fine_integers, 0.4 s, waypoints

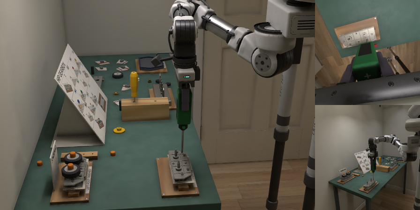R 543 117 237, -1 0 -100, -2 -100 0, 42. Base. Camera 713 1332 781, -7 -91 -41, -100 8 -1
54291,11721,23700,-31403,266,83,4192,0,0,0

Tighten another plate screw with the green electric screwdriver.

54276,11788,23385,-31403,276,65,3193,-11,10,0
